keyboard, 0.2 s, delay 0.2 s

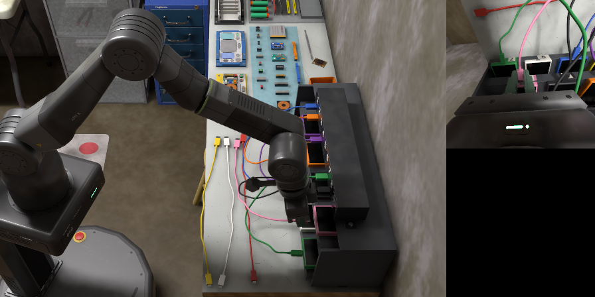R 178 1033 669, 22 97 0, 0 0 100, 12. Camera 1158, 0 76 65, 100 0 0

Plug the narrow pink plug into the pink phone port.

> x12
